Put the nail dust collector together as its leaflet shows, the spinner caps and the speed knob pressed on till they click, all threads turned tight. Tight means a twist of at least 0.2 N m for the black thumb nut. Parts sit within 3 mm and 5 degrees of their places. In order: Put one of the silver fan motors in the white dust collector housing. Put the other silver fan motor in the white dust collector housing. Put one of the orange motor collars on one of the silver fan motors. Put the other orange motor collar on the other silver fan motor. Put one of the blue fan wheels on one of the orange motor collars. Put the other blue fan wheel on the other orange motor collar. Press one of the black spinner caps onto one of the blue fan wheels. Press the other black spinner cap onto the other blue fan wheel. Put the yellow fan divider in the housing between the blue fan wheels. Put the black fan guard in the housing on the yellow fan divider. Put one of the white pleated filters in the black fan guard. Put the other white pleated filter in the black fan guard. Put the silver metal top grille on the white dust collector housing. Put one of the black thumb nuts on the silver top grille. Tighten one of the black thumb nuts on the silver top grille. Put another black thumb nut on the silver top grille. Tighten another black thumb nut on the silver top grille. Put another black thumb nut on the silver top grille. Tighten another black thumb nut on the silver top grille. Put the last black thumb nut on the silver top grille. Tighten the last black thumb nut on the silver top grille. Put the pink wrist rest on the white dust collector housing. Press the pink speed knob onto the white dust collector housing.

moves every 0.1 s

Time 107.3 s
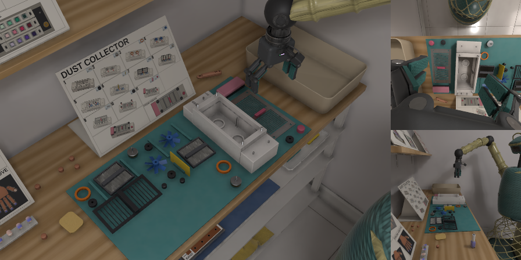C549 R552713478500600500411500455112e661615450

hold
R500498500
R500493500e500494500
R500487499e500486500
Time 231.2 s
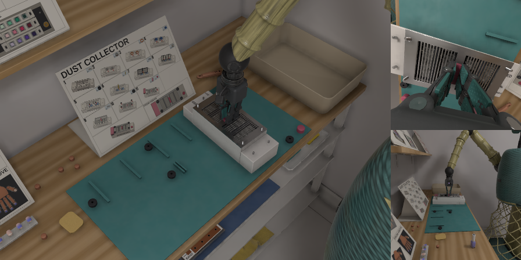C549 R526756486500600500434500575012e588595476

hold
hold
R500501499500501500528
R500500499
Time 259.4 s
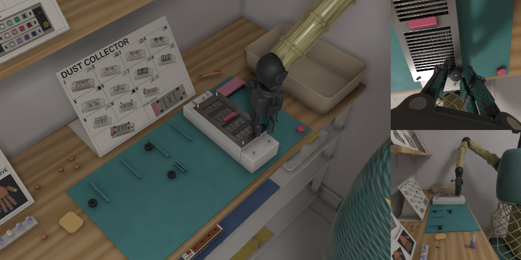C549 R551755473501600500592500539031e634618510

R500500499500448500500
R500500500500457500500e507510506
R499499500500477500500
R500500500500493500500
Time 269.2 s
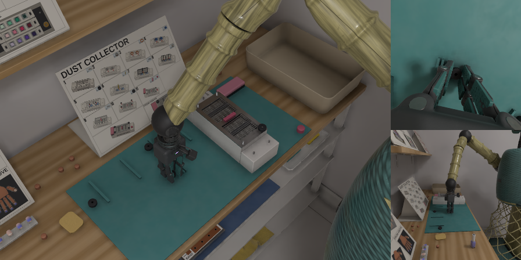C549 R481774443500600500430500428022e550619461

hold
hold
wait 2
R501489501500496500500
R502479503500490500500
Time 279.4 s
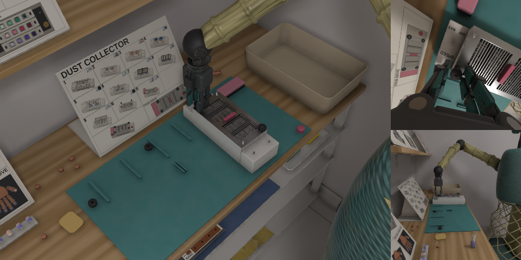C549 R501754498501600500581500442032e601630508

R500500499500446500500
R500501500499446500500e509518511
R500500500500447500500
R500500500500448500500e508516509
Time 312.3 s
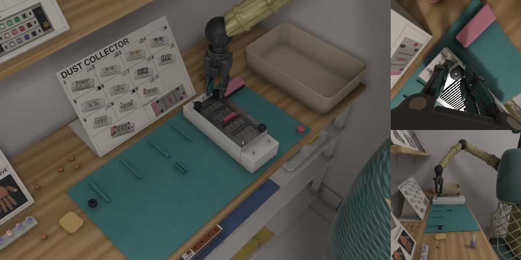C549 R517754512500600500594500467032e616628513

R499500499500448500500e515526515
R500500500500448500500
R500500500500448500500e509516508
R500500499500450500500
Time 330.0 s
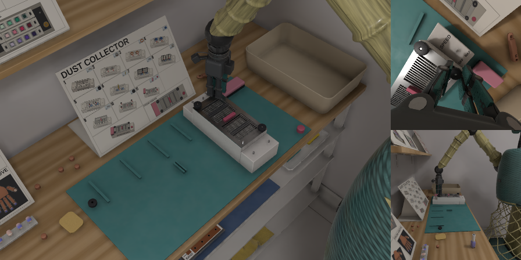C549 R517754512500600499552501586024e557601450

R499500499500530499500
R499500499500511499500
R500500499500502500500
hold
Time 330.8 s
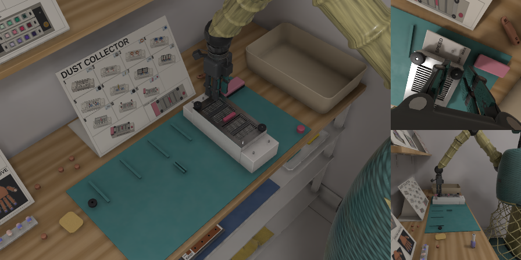C549 R517754512501600500567500575035e553603445

hold
R500499500
R500496500
R500487499500499500500
R498479497500497500500
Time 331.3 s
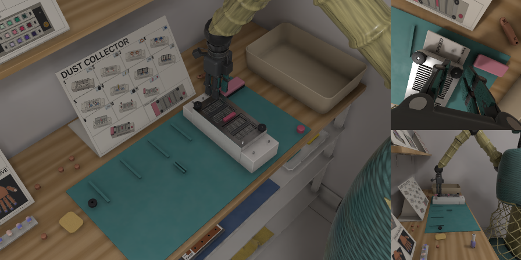C549 R517752512501600499566500575035e553602444

R492478491500492500500e507487490
R484484483500487500500e505490490
R475494475500481500500
R467500468500476500500
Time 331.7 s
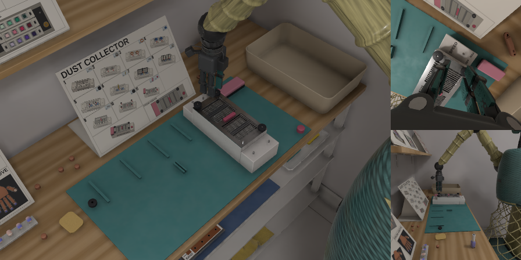C549 R510745505500600500551500586035e555597439

R463504463500471500500
R462507461500467500500
R463508461500465500500e499503506
R462508462499463500500e502504513
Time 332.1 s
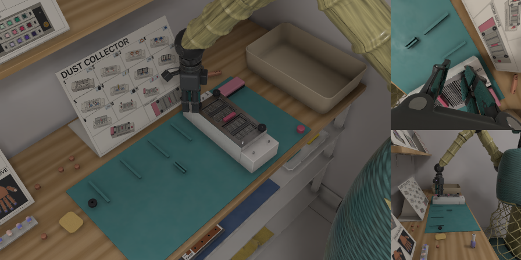C549 R494748489501600500505500600035e552599436

R462507463499461501500e497507509
R462507462499460501500e493510504
R462507460500459500500e493511508
R462507461500459500500e495514516
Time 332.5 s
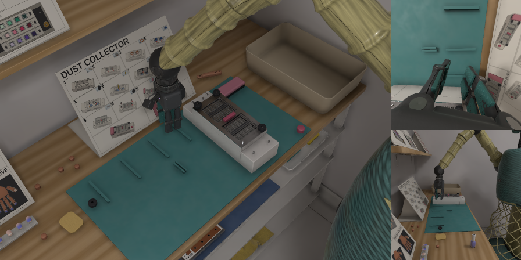C549 R477751472501600500447501585035e550603438

R461507463499458501500e493516514
R462508462499458501500e489519508
R462507460500459500500e487521504
R462507460500459500500e485523503
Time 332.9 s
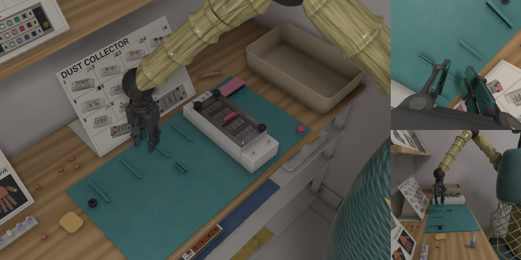C549 R461754455501600500407501538035e545611442

R462508462499460501500
R462508462499461501500e484529507
R462508462500462501500e485533510
R462507462500464501500e483535506
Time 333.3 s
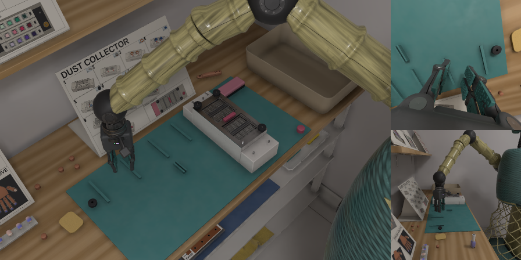C549 R444758438501600500402501479035e538624444

R462508462500467500500e482540505
R463509462500470500500e481542500
R468513467499475501500e483542499
R474516473499480501500e485539497
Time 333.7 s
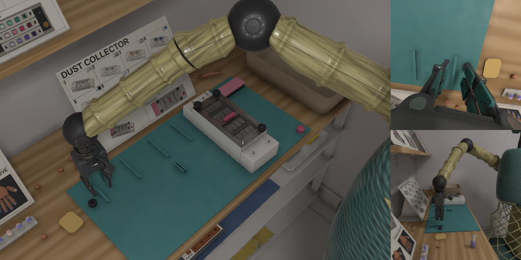C549 R429762422501600500422501438035e529642444

R484518484500487501500e489530498
R493518492500492501500e494522502
R498512497e498513504
Re500504502
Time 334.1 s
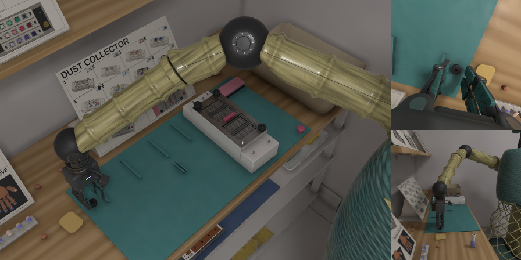C549 R424769418501600499431500427035e526653444

hold
hold
R501507500500502500500
R501514500500504500500
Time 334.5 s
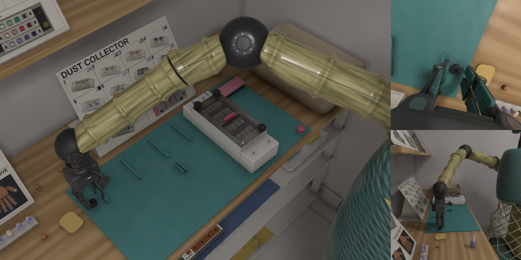C549 R424769418500600499431500428035e526653444

R500515499e498512502
R500510500500502500500e499511505
R501505501e500506504
R500501500e500502501
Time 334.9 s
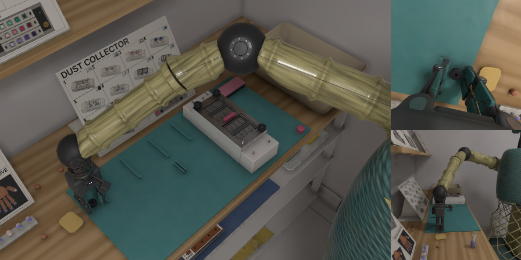C549 R424774418501600499428500431035e525657445

hold
hold
R500500500500500500465
hold
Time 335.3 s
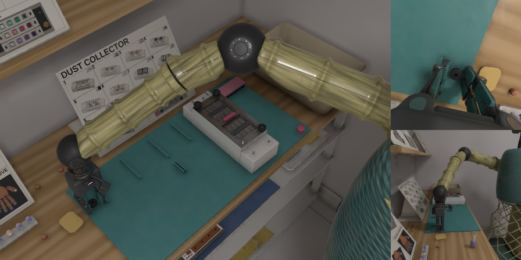C549 R424774418501600499428500431032e525657445

hold
hold
hold
hold
R501489500500497500500
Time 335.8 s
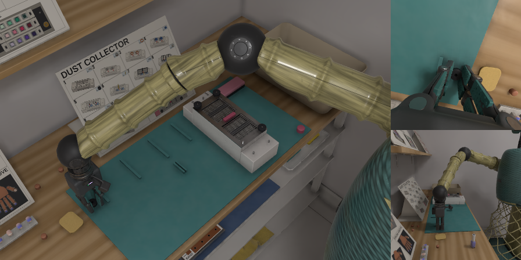C549 R424774418501600499428500431021e525657445

R505479501500493500500
R515475506500485500500
R528478510500476500500e520474527
R539481515500467500500e527474538
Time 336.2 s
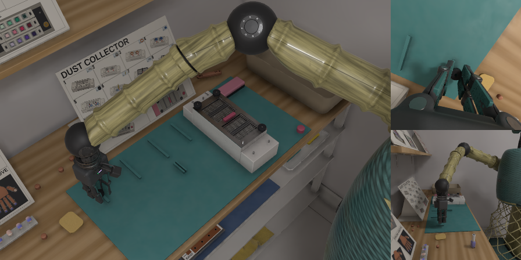C549 R433764421500600500451500413021e531648452

R547486518500459500500e532476543
R549489518500455499500e533483544
R547490517500455498500e533489542
R544492516500455498500e533492539
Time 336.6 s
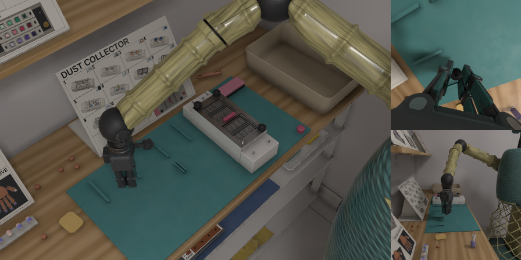C549 R453759428500600500514500401021e545639470

R542492516500454499500e533495537
R541491516500454499500e534497536
R541492516500454499500e533499534
R540493515500454499500e534500533
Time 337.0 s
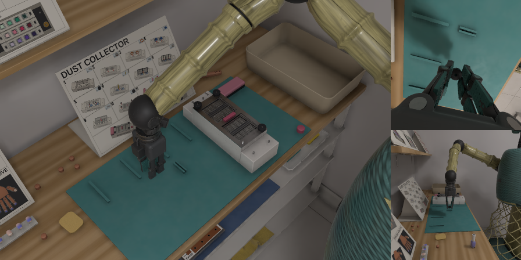C549 R470755435499600500574500433021e559637485

R540493514500454499500e534502531
R539493514500454499500e535502529
R539492515500454499500e536502527
R540493515500454499500e537503526
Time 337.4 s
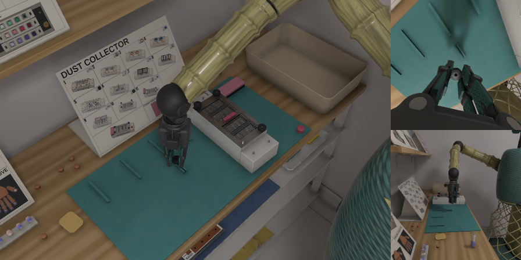C549 R487752442499600500600501496021e575637498

R540493515500455499500e538503525
R541492515500454499500e540503524
R541492515500454499500e541504522
R543492516500454499500e544504521
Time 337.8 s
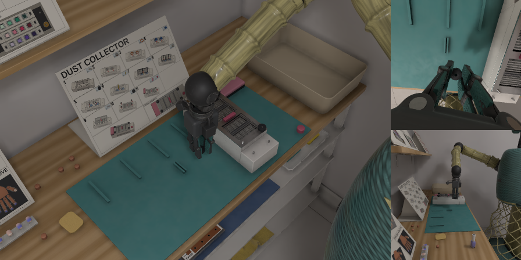C549 R503749447500600499585501553021e592638509

R545491516500455499500e548503520
R547490517500455499500e552503519
R549491518500456499500e554504517
R544496517500463499500e550505514
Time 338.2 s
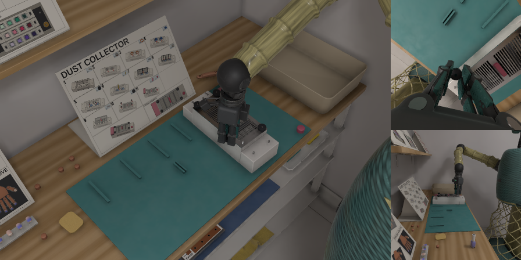C549 R526745456500600499526501597021e615640517

R537502514500471499500e540507510
R525509509501480499500e525509507
R513514505501488499500
R505512501500494499500
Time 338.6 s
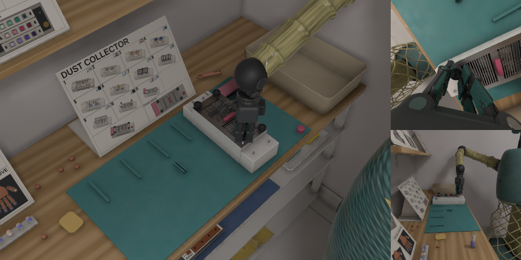C549 R535749460501600500500500600021e627643521

R501505500
R500501500
hold
hold
hold
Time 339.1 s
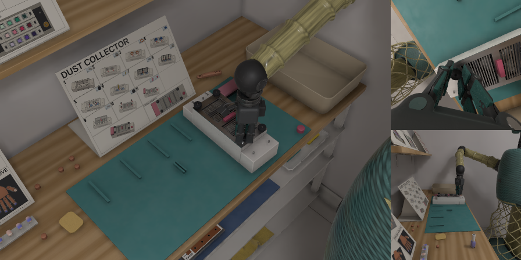C549 R535750460501600499499501600021e627644521

hold
R500501499
R500503498
R500505498
R500505499
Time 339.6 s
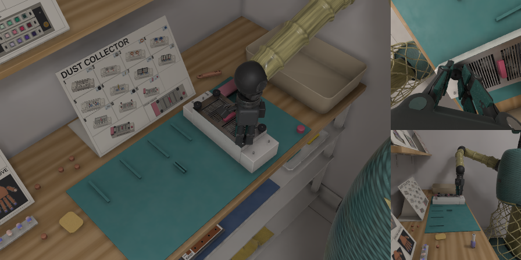C549 R535751459501600499499501600021e626644521

R500506500
R500507500
R500507499
R500505499
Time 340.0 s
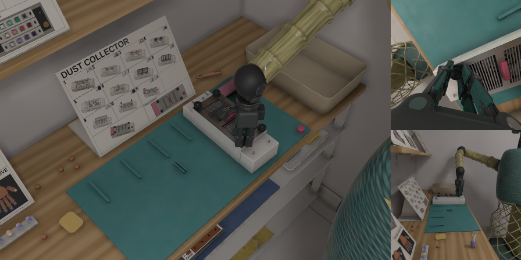C549 R535754459501600500499501600021e625645521

hold
hold
R500503499500522500504e500502501
R500503499500543500500
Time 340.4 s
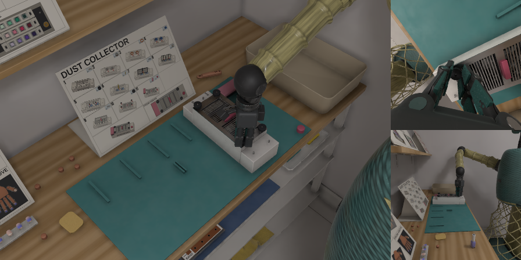C549 R535754459501600500511500599021e625645521

R500503499500551500500e498499500
R500503499500552500500
R500503499500553500500e498498499
R500503499500553500500e498499499
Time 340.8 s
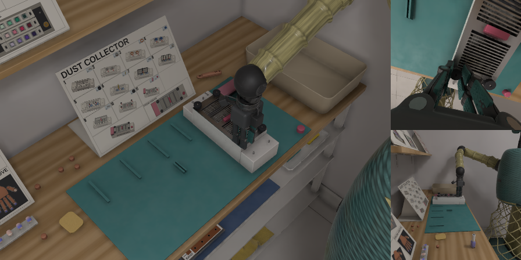C549 R535754459501600500571500571021e625643520

R500503499500553500500e498499499
R500503499500553500500
R500503499500553500500e498497499
R500503499500553500500
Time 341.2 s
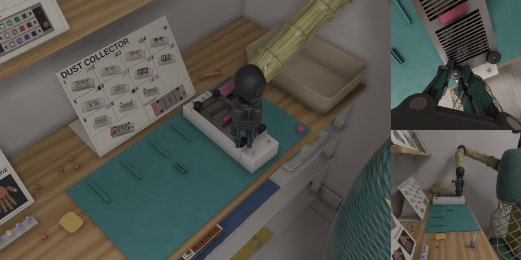C549 R535754459501600500600499490021e624642520

R500503499500552500500e498498499
R500503499500552500500
R500503499500553500500e498497499
R500503499500553500500
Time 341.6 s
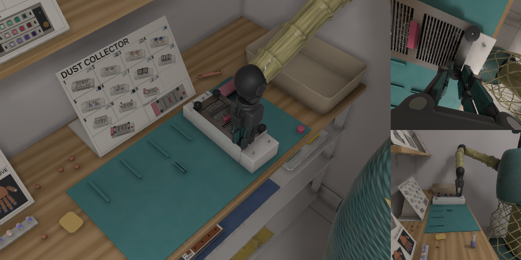C549 R535754459501600500564499423021e623640519

R500503499500552500500e498497499
R500503499500552500500
R500503499500553500500e497496498
R500503499500553500500e498497499
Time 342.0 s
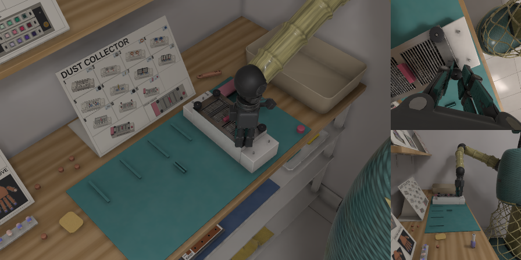C549 R535754459500600500492500400021e622637518

R500503499500553500500
R500502499500552500500e497495498
R500502499500553500500
R500502499500553500500e497495497
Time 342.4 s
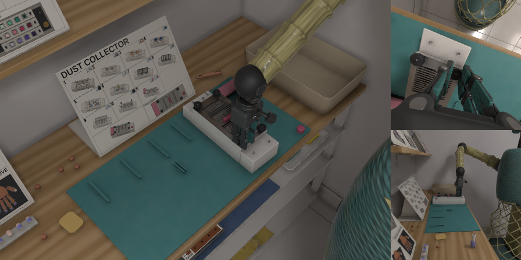C549 R535754459500600500424500435021e621634517

R500503499500553500500
R500502499500552500500e496495497
R500503499500553500500
R500503499500553500500e497495498
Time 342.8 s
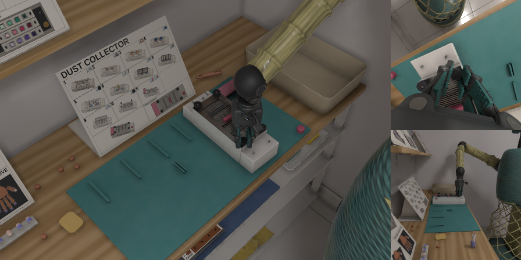C549 R535754459501600500400501507021e620631515

R500503499500553500500
R500502499500544501500e497495497
R500502499500526500500
R500502499500512500500
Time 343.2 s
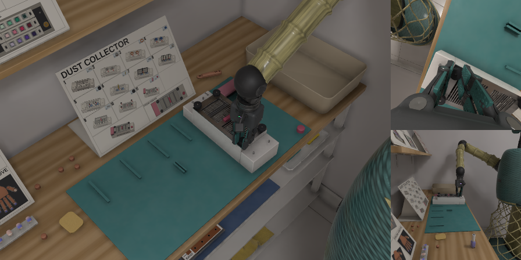C549 R535754459501600500422501563021e619629514

R500503498500507500500e496492496
R500503498499507500500e492485490
R500503497499506500500e486474483
R500504493499505499500e470455466
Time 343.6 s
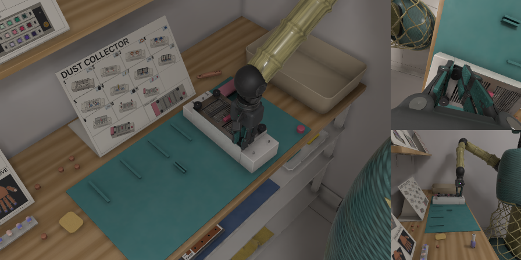C549 R535754459500600499429501570021e616622509

R500504495499506499500e458438446
R500502498500508500500e462446446
R500501498501508500500e475469464
R500501499500507500500e483483477
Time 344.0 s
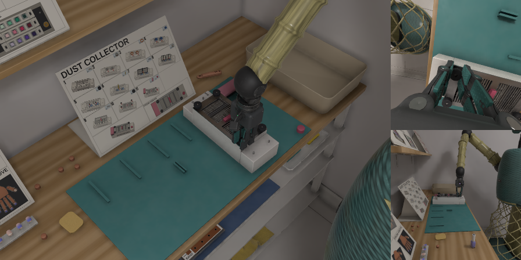C549 R535754459500600500436500577022e603601490

R500501498499506500500e485485479
R500501498500506500500e483484477
R500501498501507500500e483485476
R500501498500507500500e484487478
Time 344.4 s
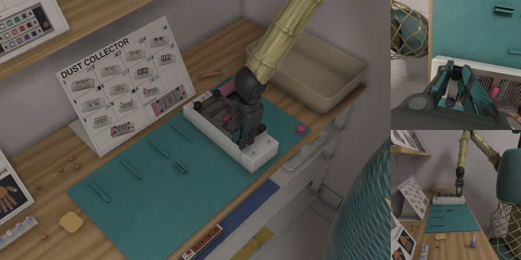C549 R535754459500600500443500582021e597595481

R500501498500507500500e485489479
R500501498500507500500e487491481
R500501498500507499500e489493483
R500501498500508499500e486492479
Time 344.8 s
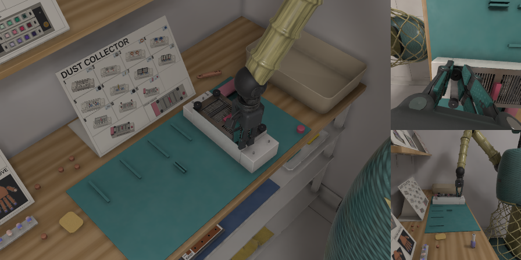C549 R535754459500600500453500588021e592591473

R500501498499518500500e476486463
R500501498500529500500e467483449
R500501498500534499500
R500501498500527499500
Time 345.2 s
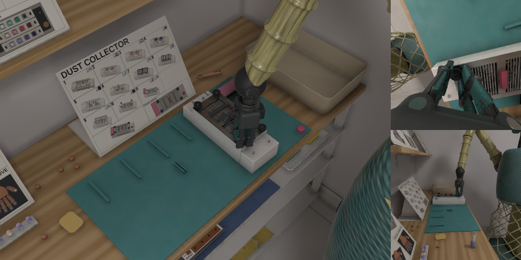C549 R535754460500600499488501599021e581585456

R500501498500513500500
hold
hold
R500501498500475500510
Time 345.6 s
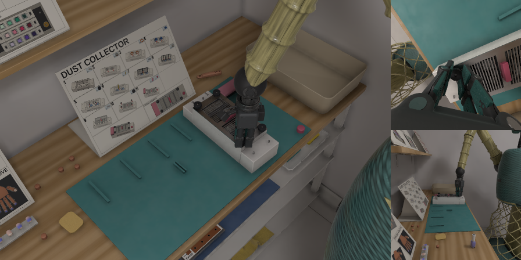C549 R535754460500600500499500600021e579584451

R500501498500450500500
R500500499500440500500e519508532
R501500501500440500500
R500500500500441500500e524513540
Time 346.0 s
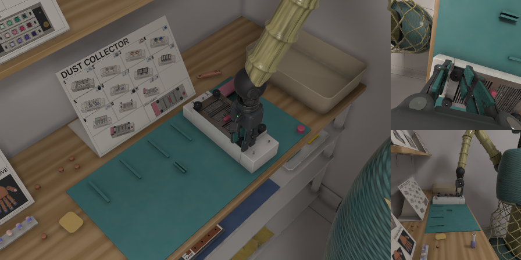C549 R535754459501600500426501568032e585587463

R499500499500441500500
R500500500500441500500e526520542
R500500500500441500500
R500500500500442500500e525524539
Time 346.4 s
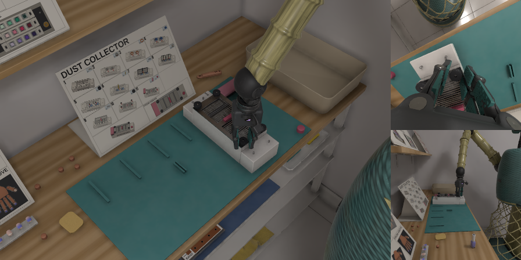C549 R535754459500600500401500485032e596595481

R500500500500443500500
R500501500500444500500e520523531
R500500500500445500500
R500500500500446500500e516521523
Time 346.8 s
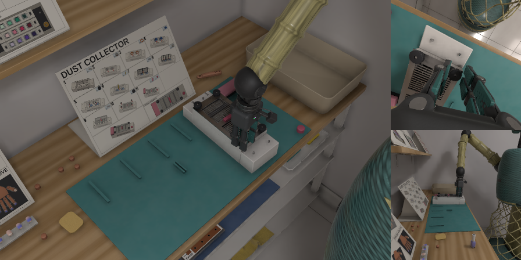C549 R535754459500600500446500416032e605605494

R500500499500446500500
R500500500500447500500e513521519
R500500500500448500500
R500500500500448500500e509517514
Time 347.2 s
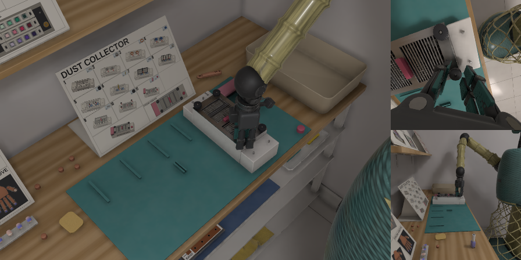C549 R535754459500600500522499403032e611613502

R500500499500448500500e508516512
R500501499500448500500e507516511
R500500499500448500500e508515511
R500500500500448500500
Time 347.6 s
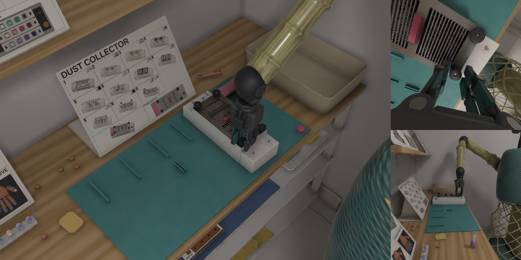C549 R535754459501600499585499447032e614620508

R499500500500448500500e506512509
R500500499500448500500
R500500499500449500500e506512508
R500500500500449500500
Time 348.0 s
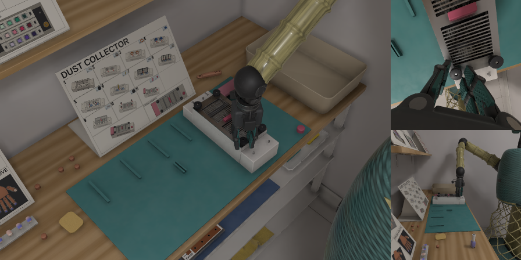C549 R535754459501600499598499522032e617624511

R500500500500448500500e506511507
R500500500500448500500
R500500500500448500500e505510506
R500500500500448500500
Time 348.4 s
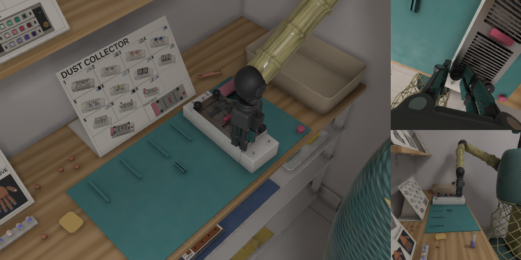C549 R535754459501600500554500584032e619629513

R500500499500449500500e503510505
R499500499500458500500
R500500500500478500500
R500500500
